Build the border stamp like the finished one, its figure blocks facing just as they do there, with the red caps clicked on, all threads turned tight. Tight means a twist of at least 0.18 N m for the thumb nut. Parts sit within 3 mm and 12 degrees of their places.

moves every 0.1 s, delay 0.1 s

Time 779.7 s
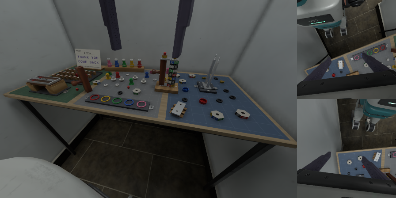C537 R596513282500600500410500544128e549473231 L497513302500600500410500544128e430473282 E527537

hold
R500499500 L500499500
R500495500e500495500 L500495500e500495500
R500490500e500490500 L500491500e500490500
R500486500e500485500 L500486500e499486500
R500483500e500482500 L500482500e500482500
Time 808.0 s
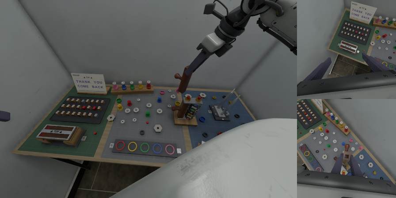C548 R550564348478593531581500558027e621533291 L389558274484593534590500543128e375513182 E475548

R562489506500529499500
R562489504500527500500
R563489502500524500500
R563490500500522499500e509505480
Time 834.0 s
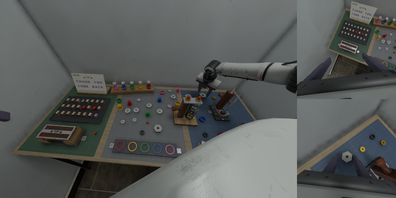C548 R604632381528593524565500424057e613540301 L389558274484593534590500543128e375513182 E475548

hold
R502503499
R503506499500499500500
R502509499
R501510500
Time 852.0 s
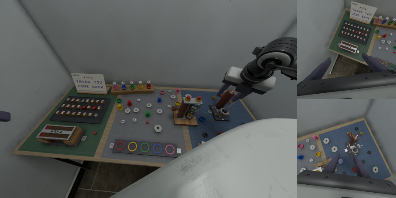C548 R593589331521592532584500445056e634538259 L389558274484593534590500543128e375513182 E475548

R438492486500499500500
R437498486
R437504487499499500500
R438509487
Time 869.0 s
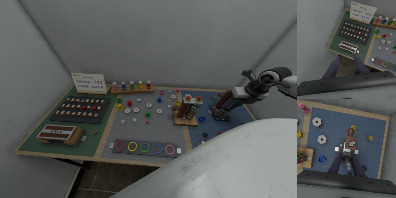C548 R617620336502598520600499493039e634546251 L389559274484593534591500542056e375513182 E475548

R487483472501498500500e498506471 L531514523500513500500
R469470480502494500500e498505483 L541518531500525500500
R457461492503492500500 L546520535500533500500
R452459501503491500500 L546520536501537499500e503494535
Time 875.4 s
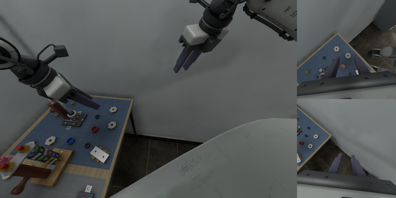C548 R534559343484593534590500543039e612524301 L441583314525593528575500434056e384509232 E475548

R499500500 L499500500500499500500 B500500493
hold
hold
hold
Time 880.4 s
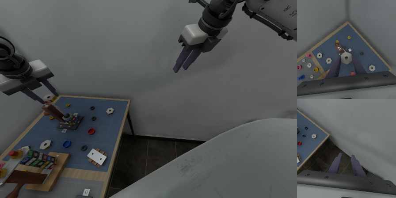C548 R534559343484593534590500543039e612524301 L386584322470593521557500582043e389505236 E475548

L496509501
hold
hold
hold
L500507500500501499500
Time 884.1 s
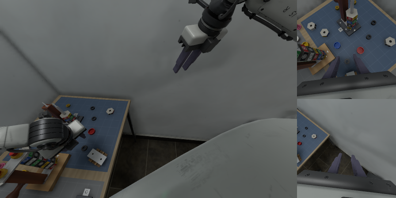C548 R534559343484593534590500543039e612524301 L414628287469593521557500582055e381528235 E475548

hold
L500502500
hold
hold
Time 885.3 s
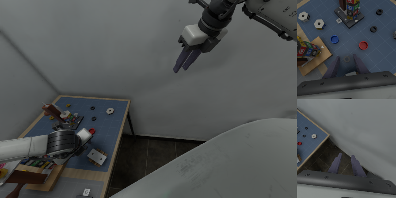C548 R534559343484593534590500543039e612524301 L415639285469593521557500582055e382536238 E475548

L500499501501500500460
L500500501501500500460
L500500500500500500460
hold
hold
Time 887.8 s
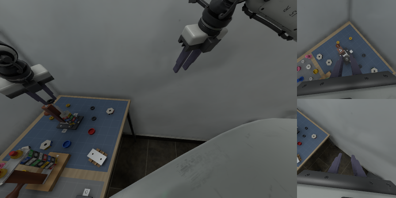C548 R534559343484593534590500543039e612524301 L383588323469593521557500582026e385514236 E475548

hold
hold
L500507500
L499515499499500500500
L499519499
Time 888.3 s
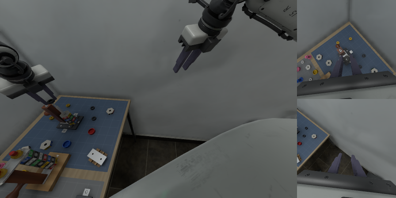C548 R534559343484593534590500543039e612524301 L383589323469593521557500582026e385515237 E475548

L500519500
L500517500
L500516500
L500519500
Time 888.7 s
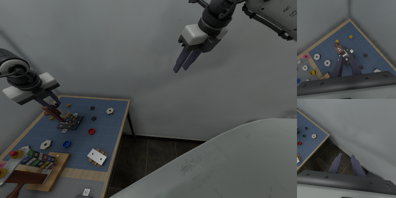C548 R534559343484593534590500543039e612524301 L383598323469593521557501582026e385519238 E475548

L500524500
L500526500
L500526500
L500521500
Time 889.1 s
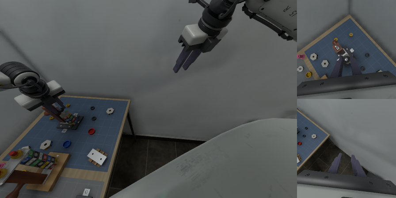C548 R534559343484593534590500543039e612524301 L383608323469593521557501582026e385523239 E475548

L500514500
L500507500
hold
hold
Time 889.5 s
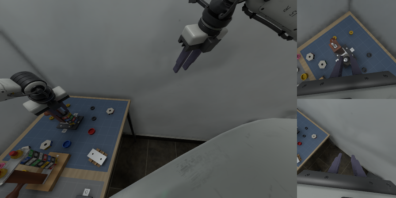C548 R534559343484593534590500543039e612524301 L383614323469593521557500582026e385527240 E475548

L500501500500500500530
hold
hold
hold
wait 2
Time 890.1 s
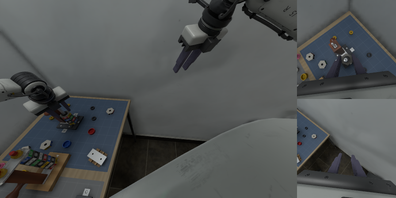C548 R534559343484593534590500543039e612524301 L383614323469593521557500582054e385527240 E475548

hold
hold
L508497495500503500500
L521493486500507500500
L535494488500515500500e496489491
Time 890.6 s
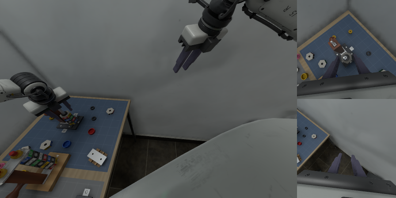C548 R534559343484593534590500543039e612524301 L386614321470593522560500580056e384526239 E475548

L549499500500526500500e502493501
L554505513500533500500e506500509
L550510522500537500500e507507512
L546514526500538499500e509511515
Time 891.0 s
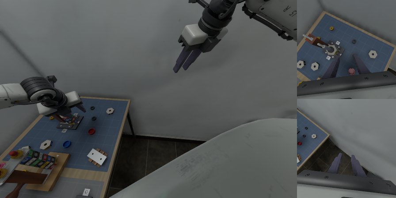C548 R534559343484593534590500543039e612524301 L406614323481593532587501549056e384523239 E475548

L545516529500538499500
L544521531500536499500
L543526532500533500500
L534528528501524500500
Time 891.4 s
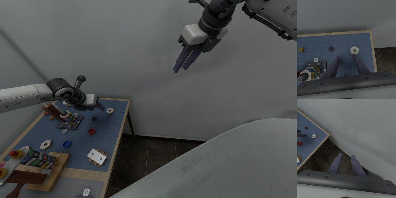C548 R534559343484593534590500543039e612524301 L426622336502593537600500495056e390530248 E475548

L521527518501512499500
L510520508
L503509503
hold
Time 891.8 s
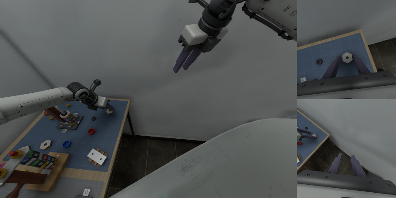C548 R534559343484593534590500543039e612524301 L435632343509593536598499478056e398540256 E475548

hold
hold
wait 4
L500502500500500501500
L501505500
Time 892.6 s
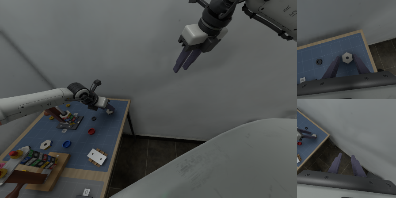C548 R534559343484593534590500543039e612524301 L435632343508593537598500479056e398541256 E475548

L502508500
L501510500500499500500
L500511500
L500511500
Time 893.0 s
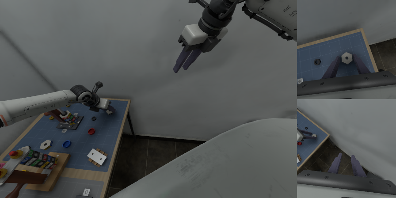C548 R534559343484593534590500543039e612524301 L435636343507593537598500480056e400542257 E475548

L500507500
L500502500
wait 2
L500500500500500500460
L500500500500500500460
L500499500500500500460
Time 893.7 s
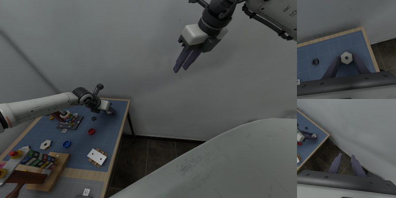C548 R534559343484593534590500543039e612524301 L435639343507593537598500480056e400544257 E475548

hold
L500500500500500500460
L500500500500500500490
L500497500500500500490
L500482500500497500490
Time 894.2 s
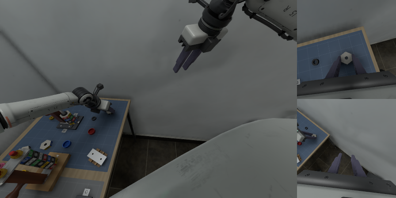C548 R534559343484593534590500543039e612524301 L435638343507593537598500480043e400544257 E475548

L497466499500493500500e495474498
L484455494500486500500
L470451488500478500500
L462451485499472500500
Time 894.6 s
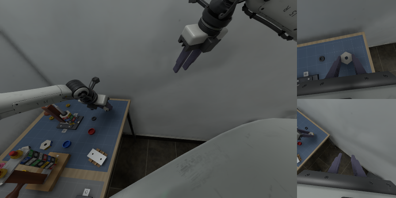C548 R534559343484593534590500543039e612524301 L432625342503593538600501492043e397534255 E475548

L459452484499468500500
L459453483499465500500
L458454483500465500500
L455456482500466500500
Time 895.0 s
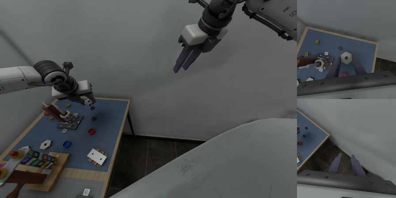C548 R534559343484593534590500543039e612524301 L415604335486593535592500538043e391520247 E475548

L453459481499469500500e496479486
L451466481499474500500e494484484
L452477481500479500500e492490484
L465499486500488500500
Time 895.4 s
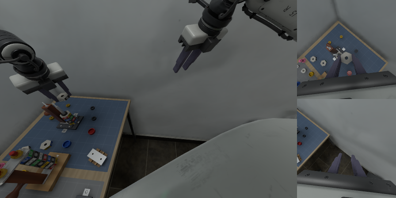C548 R534559343484593534590500543039e612524301 L394586326472593525566500576043e388512240 E475548

L481515493
L492515498
L498505500
hold
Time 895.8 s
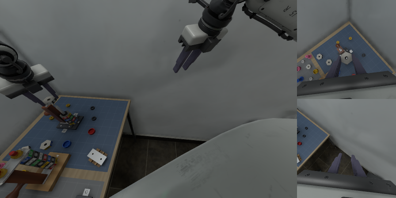C548 R534559343484593534590500543039e612524301 L384588322469593522557500582043e386513236 E475548

hold
L501501499499499500500
L502503498
L501508499
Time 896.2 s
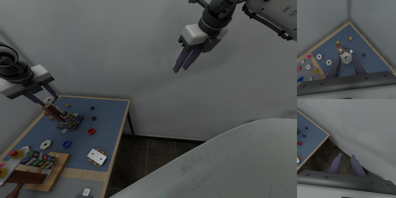C548 R534559343484593534590500543039e612524301 L384588322469593521557500582043e386513236 E475548

L500512499
L500516500
L500518500
L500518500
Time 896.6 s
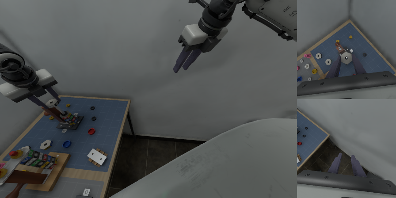C548 R534559343484593534590500543039e612524301 L384593322469593520556501583043e385515237 E475548

L500517500
L500527500
L500537500
L501531500
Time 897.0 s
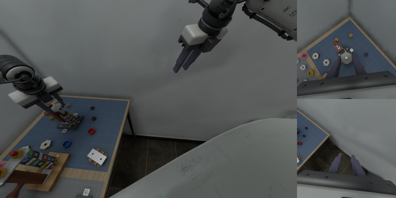C548 R534559343484593534590500543039e612524301 L384603322469593521556500583043e385519239 E475548

L501517500
L501506500
hold
hold
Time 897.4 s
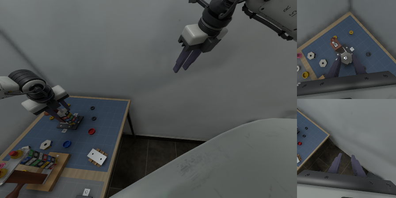C548 R534559343484593534590500543039e612524301 L384612322469593521556501583043e385524240 E475548

L500500500500500500512
hold
hold
L500500500
L508498494e500493498
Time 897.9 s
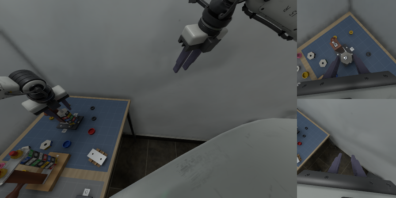C548 R534559343484593534590500543039e612524301 L384612322469593521556501583055e385524240 E475548

L521494485
L534496489501500502500
L542506504502500504500
L535518524503500505500
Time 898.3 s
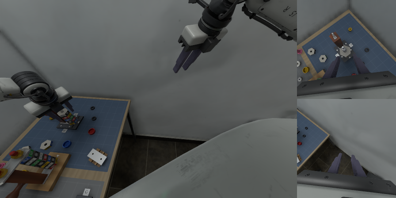C548 R534559343484593534590500543039e612524301 L393611318468592522557500583055e386521240 E475548

L518529543504500505500
L504534553504500504500
L497535555503501504500
L495531548503501503500
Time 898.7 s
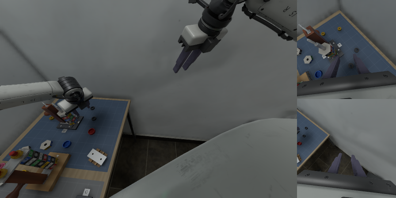C548 R534559343484593534590500543039e612524301 L402622334461589526556501583055e399530256 E475548

L495525534
L496516520
L497507508
hold
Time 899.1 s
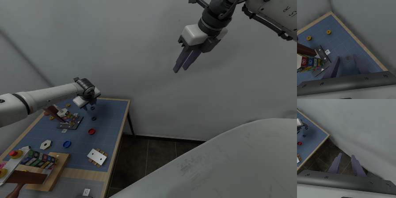C548 R534559343484593534590500543039e612524301 L401633350459587527557501582055e412544265 E475548

hold
hold
L500505501
L501510502501500501500
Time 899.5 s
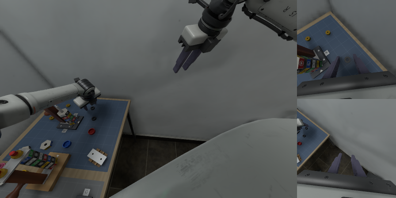C548 R534559343484593534590500543039e612524301 L400634350459587528557500582055e412544265 E475548

L501511501
L500508500
L500505500
hold
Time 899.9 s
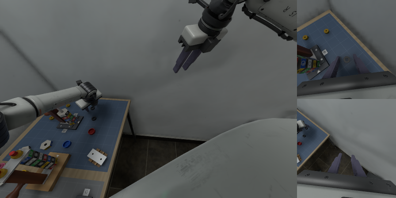C548 R534559343484593534590500543039e612524301 L401638350458586529557500582055e414547265 E475548

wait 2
L500500500500500500460
L500500500500500500460
L500500500500500500460
hold
L500500500500500500460
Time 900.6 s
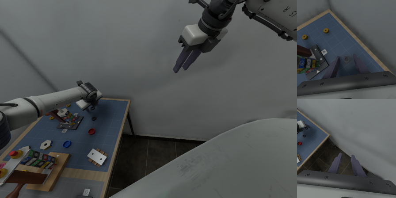C548 R534559343484593534590500543039e612524301 L401638351458586529557500582047e414547265 E475548

L500500500500500500473
hold
hold
L500492500
L499478499
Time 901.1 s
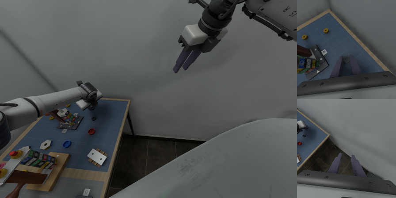C548 R534559343484593534590500543039e612524301 L401638351458586529557500582026e414547265 E475548

L498462497e487470496
L496448494
L493439489
L490438483
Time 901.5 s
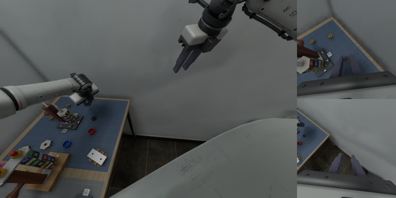C548 R534559343484593534590500543039e612524301 L400622349458586530557500582026e408535263 E475548

L485441477499500499500
L481444471
L478451465
L474461459e473472459
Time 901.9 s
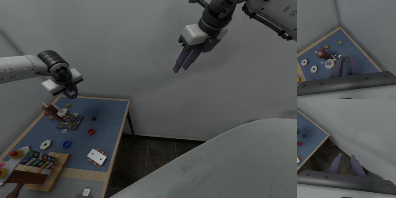C548 R534559343484593534590500543039e612524301 L394596340459586530557499582026e396518251 E475548

L475478462e477483463
L482500472
L490511484
L496508494
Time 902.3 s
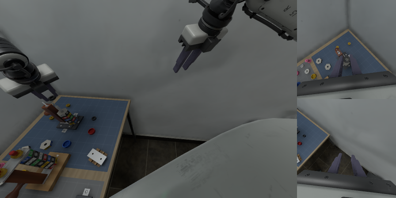C548 R534559343484593534590500543039e612524301 L384586324459586529557499582026e386511236 E475548

hold
hold
hold
L499501501
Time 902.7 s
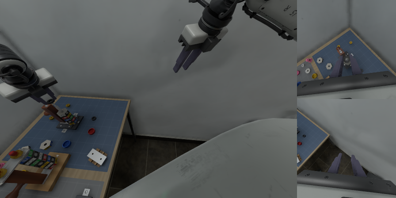C548 R534559343484593534590500543039e612524301 L383588323459587529557500582026e385512235 E475548

L498503501
L498508500500500501500
L499512500
L500516500
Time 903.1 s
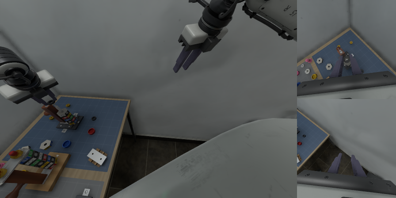C548 R534559343484593534590500543039e612524301 L383590323458586529557500582026e385512235 E475548

L500518500
L501518500
L500516500
L500520500
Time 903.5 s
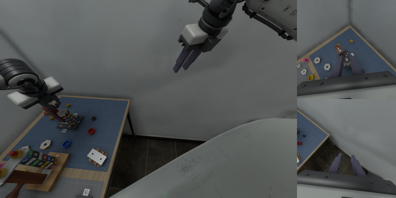C548 R534559343484593534590500543039e612524301 L383598323458586529557500582026e385516237 E475548

L500525500
L500522500
L500514500
L500506500
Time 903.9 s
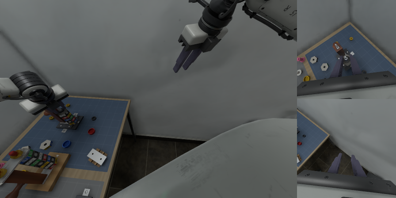C548 R534559343484593534590500543039e612524301 L383607323458586529557500582026e385520239 E475548

L500502500
hold
hold
L500500500500500500530
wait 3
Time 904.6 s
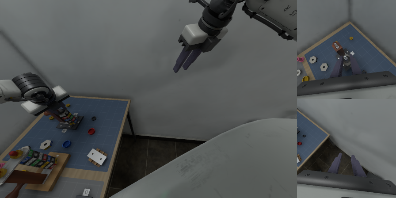C548 R534559343484593534590500543039e612524301 L383608323458586529557500582026e385521239 E475548

hold
hold
L500492500500501500500e500493498
L500478500500504499500e498486492
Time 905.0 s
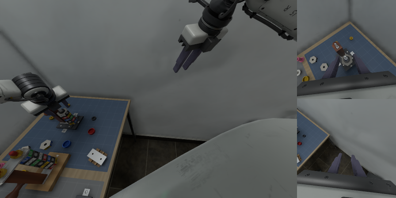C548 R534559343484593534590500543039e612524301 L383608323458586529557500582056e385521239 E475548

L500463499499510499500
L499451498498518499500
L496447493498526498500
L491450484498531498500
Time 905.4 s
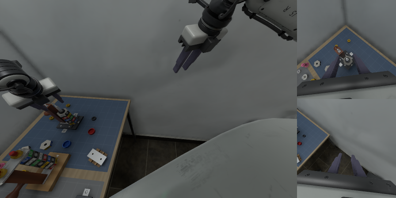C548 R534559343484593534590500543039e612524301 L383593322464587534569501572056e382514231 E475548

L487472476498534498500
L484504470497535499500
L483529469497535500500
L485539472497535500500e491523470
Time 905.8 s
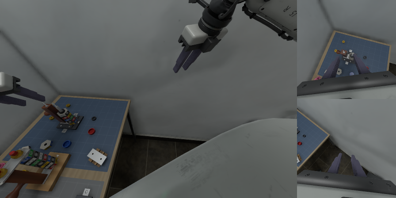C548 R534559343484593534590500543039e612524301 L377581313486589544595500530056e374517209 E475548

L486542476496535500500
L488545478496536501500
L488548478497535501500
L487551477498533501500
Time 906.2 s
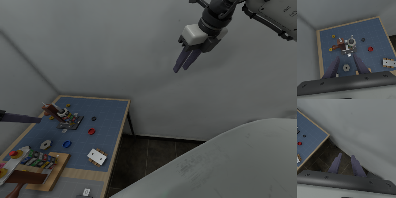C548 R534559343484593534590500543039e612524301 L371600301510591540597500477056e371527200 E475548

L488552478498529502500
L490551480498523502500
L492544484499515501500
L494533489
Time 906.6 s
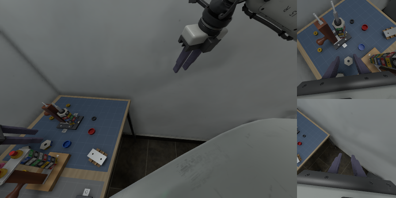C548 R534559343484593534590500543039e612524301 L366623291524593529579499438056e371536203 E475548

L496520494
L498507498500500501500
L500501500
hold
